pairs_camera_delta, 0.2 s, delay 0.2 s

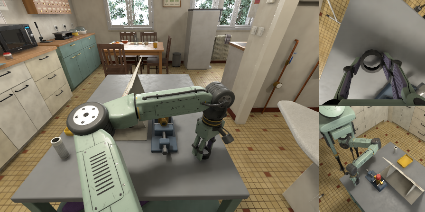R 175 174 560, 0 83 55, -85 29 -44, 57. Base. Camera 486, 0 -83 -55

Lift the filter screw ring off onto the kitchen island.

position x=-1 y=+7 z=+4 rotation rx=+0.0 ry=-0.1 rz=-0.1 grip=-11 | base forward=+0 left=+0 turn_left=+0.0
